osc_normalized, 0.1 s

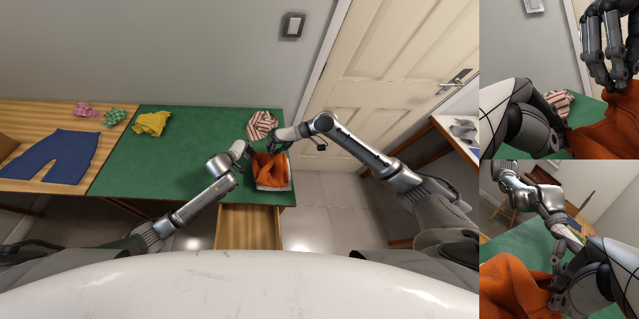R 543 -146 931, 1 26 -97, 4 97 26, 0, tips 17 41 135, 25 56 136, 9 58 138, -11 51 132. L 579 -57 875, 27 -49 -83, -88 23 -42, 0, tips 17 -44 135, 26 -55 136, 7 -46 132, -11 -51 132. Base. Head 0 56. Camera 126 -1 1498, 56 0 -83, 0 -100 0

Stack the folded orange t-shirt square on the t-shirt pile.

[0.000, -0.006, 0.003, 0.007, 0.000, 0.000, 1.00, 0.000, 0.000, 0.000, 0.000, 0.000, 0.000, 0.000, 0.000, 0.000, 0.000, 0.000, 0.000, -0.001, -0.006, 0.007, 0.001, 0.001, -0.007, 1.00, 0.000, 0.000, 0.000, 0.000, 0.000, 0.000, 0.000, 0.000, 0.000, 0.000, 0.000, 0.000, 0.000, 0.000, 0.000, 0.000, 0.000]
